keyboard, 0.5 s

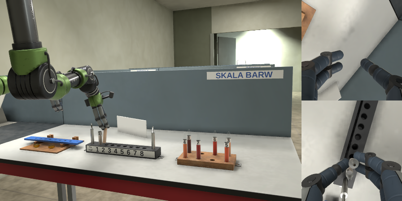R -206 243 1141, 31 95 -7, -2 -7 -100, 6, tips 0 -12 145, 12 12 146, -12 12 147. L -503 197 1452, 15 87 48, -17 -45 88, 30, tips 0 24 145, 12 -23 147, -12 -23 147. Base. Camera 363, 0 12 99, 100 4 0

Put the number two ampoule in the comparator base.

R> a1 f1 s1 q3 l5 x6
